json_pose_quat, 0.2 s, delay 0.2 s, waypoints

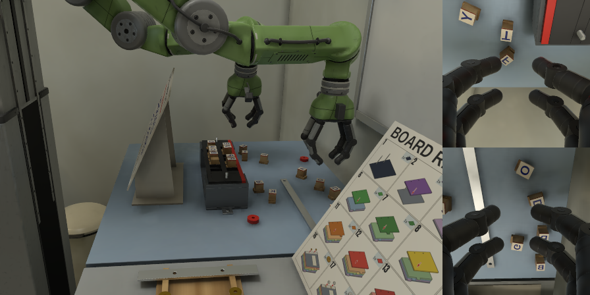R 624 -111 112, 0 -1 -100, 100 -1 0, 28, tips 18 -22 147, 18 22 147, -18 21 146, -18 -21 147. L 463 139 129, 1 31 -95, -100 3 0, 28, tips 19 22 147, 18 -22 147, -18 -22 146, -18 22 146. Base. Camera 289 -883 434, 11 93 -36, 99 -11 2
{"right": {"position": [0.624, -0.111, 0.112], "rotation": [0.001, 0.710, 0.704, -0.005], "gripper": 0.028, "thumb": [0.018, -0.022, 0.147], "index": [0.018, 0.022, 0.147], "middle": [-0.018, 0.021, 0.146], "ring": [-0.018, -0.021, 0.147]}, "left": {"position": [0.463, 0.139, 0.129], "rotation": [0.113, -0.686, 0.710, 0.111], "gripper": 0.028, "thumb": [0.019, 0.022, 0.147], "index": [0.018, -0.022, 0.147], "middle": [-0.018, -0.022, 0.146], "ring": [-0.018, 0.022, 0.146]}, "base": [0.000, 0.000, 0.000]}

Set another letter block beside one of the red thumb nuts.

{"right": {"position": [0.622, -0.110, 0.114], "rotation": [0.001, 0.711, 0.704, -0.003], "index": [0.018, 0.021, 0.147], "ring": [-0.018, -0.022, 0.147]}, "left": {"position": [0.460, 0.139, 0.130], "rotation": [0.115, -0.686, 0.710, 0.109], "gripper": 0.029, "thumb": [0.019, 0.023, 0.147]}, "base": [0.031, 0.001, 0.001]}
